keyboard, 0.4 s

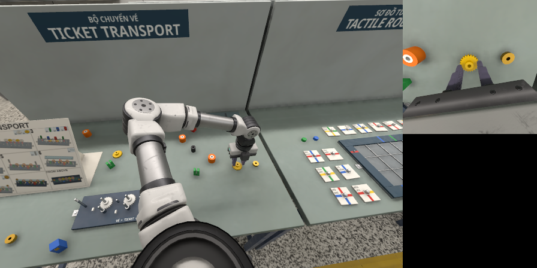R 171 617 410, 0 100 -1, 99 0 13, 33. Base. Camera 1470, 0 72 69, 100 0 0

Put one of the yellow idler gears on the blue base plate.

> f7
